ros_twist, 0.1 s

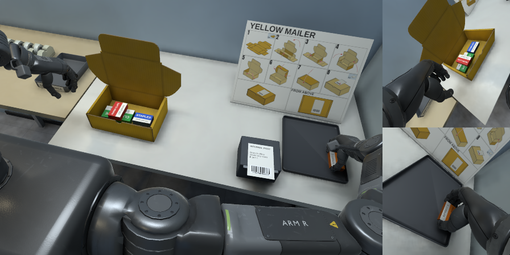R 473 -654 20, 0 0 -100, 100 3 0, 55, tips 16 14 124, 21 83 125, 4 83 125, -12 83 122, -28 80 109. L 414 216 158, 0 0 -100, -86 52 0, 31, tips 14 -24 124, 21 -69 125, 4 -69 125, -12 -70 122, -28 -73 109. Base. Camera -76 -289 712, 62 13 -77, 23 -97 3

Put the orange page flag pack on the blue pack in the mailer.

right_twist: {linear: {x: -0.001, y: 0.000, z: 0.048}, angular: {x: 0.00, y: 0.00, z: 0.00}}
right_gripper: {position: 0.040}
right_thumb: {thumb_x: 0.000, thumb_y: 0.000, thumb_z: 0.000}
right_index: {index_x: 0.000, index_y: 0.000, index_z: 0.000}
right_middle: {middle_x: 0.000, middle_y: 0.000, middle_z: 0.000}
right_ring: {ring_x: 0.000, ring_y: 0.000, ring_z: 0.000}
right_little: {little_x: 0.000, little_y: 0.000, little_z: 0.000}
left_twist: {linear: {x: 0.000, y: 0.000, z: 0.000}, angular: {x: 0.00, y: 0.00, z: 0.00}}
left_gripper: {position: 0.031}
left_thumb: {thumb_x: 0.000, thumb_y: 0.000, thumb_z: 0.000}
left_index: {index_x: 0.000, index_y: 0.000, index_z: 0.000}
left_middle: {middle_x: 0.000, middle_y: 0.000, middle_z: 0.000}
left_ring: {ring_x: 0.000, ring_y: 0.000, ring_z: 0.000}
left_little: {little_x: 0.000, little_y: 0.000, little_z: 0.000}
cmd_vel: {linear: {x: 0.000, y: 0.000}, angular: {z: 0.00}}
